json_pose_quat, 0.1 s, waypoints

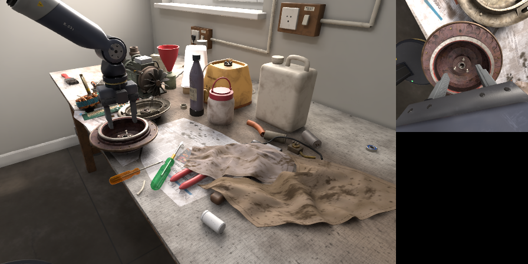R 576 30 89, 0 0 -100, 100 -5 0, 66. Base. Camera 356 -702 461, 50 71 -49, 82 -57 0
{"arm": {"position": [0.576, 0.030, 0.089], "rotation": [0.001, 0.726, 0.688, 0.001], "gripper": 0.066}, "base": [0.000, 0.000, 0.000]}

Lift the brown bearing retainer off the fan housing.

{"arm": {"position": [0.576, 0.030, 0.064]}}
